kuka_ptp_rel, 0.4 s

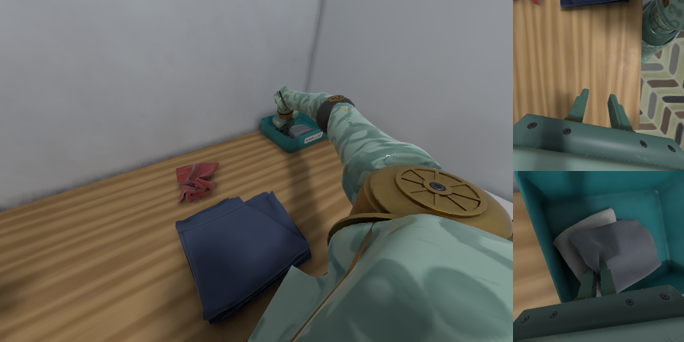R joints 98 63 -101 36 -120 73 -22, 525 -757 838, 10 -42 -90, -36 -86 36, 9. L joints 103 48 -64 102 -122 133 -114, 491 207 1033, -6 -25 -97, -82 56 -9, 35. Torso joints 220. Base. Head -52 42. Camera 171 -66 1260, 46 -58 -67, -79 -62 0

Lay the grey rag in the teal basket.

R: PTP_REL {A1 0.28, A2 -0.03, A3 -0.09, A4 0.18, A5 -0.22, A6 0.33, A7 -0.01}
R: GRIP(23.6)
L: GRIP(35.8)
